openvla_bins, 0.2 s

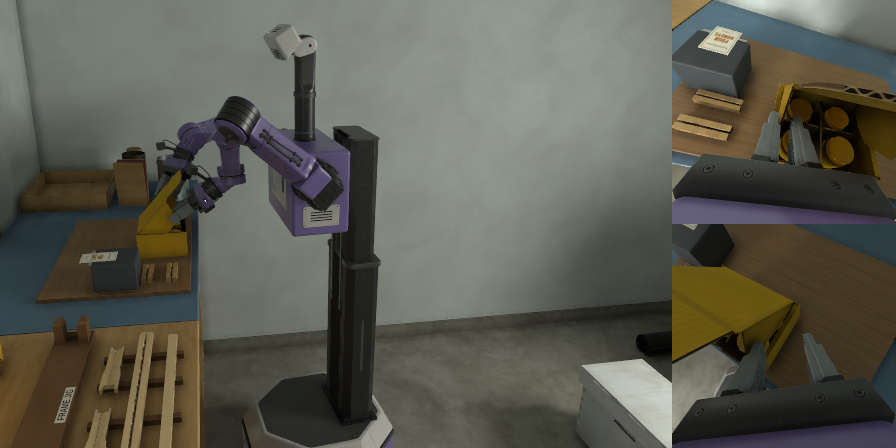R -542 -91 1982, -36 92 -17, -81 -22 55, 50. L -473 -20 1820, -80 60 -1, -28 -36 89, 16. Base. Camera 741, 2 -94 -34

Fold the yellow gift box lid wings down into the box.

128 128 128 128 128 128 137 137 122 126 122 135 130 44 128 128 128
